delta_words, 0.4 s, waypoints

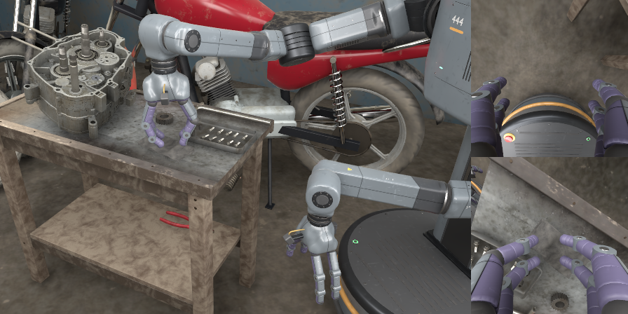R -154 545 1000, 4 100 0, -99 4 -11, 38, tips 22 -28 176, 22 28 176, -22 29 176, -22 -28 176. L 220 872 857, 0 100 0, -33 0 94, 151, tips 22 88 176, 22 -88 176, -22 -88 176, -22 88 176. Camera 1248, 1 52 86, 100 -2 0

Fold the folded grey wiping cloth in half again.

R left 21 up 2 away 11 cw 25 tipleft 1 open 1t500500500i500500500m500500500r500500500 L right 0
